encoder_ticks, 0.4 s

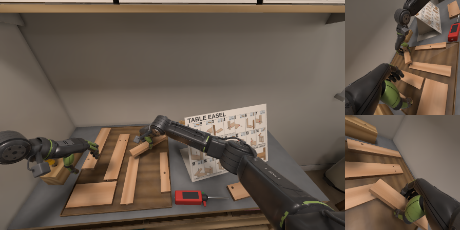R joints 61 13 -69 68 44 -55 24, 612 4 68, 2 1 -100, 87 49 2, 34, tips 16 19 124, 21 67 125, 4 67 125, -12 66 122, -27 64 110. L joints 95 67 -105 111 91 -42 -6, 472 229 176, 3 0 -100, -66 75 -2, 60, tips 15 -10 125, 21 -84 125, 4 -84 125, -12 -85 122, -28 -87 109. Torso joints 454. Base. Head -13 38. Camera 109 -17 636, 77 -18 -61, -22 -98 0
2741,2202,1265,2825,2550,1420,2324,34,16,19,124,21,67,125,4,67,125,-12,66,122,-27,64,110,3133,2807,859,3311,3082,1571,1978,60,15,-10,125,21,-84,125,4,-84,125,-12,-85,122,-28,-87,109,454,0,0,2048,1903,2477

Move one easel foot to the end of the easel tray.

2752,2118,1254,2711,2412,1389,2540,19,18,61,108,21,45,118,5,55,121,-12,60,120,-27,64,110,3133,2807,859,3311,3082,1571,1979,60,15,-9,125,21,-85,125,4,-84,125,-12,-85,122,-28,-87,109,454,0,0,2048,1903,2477
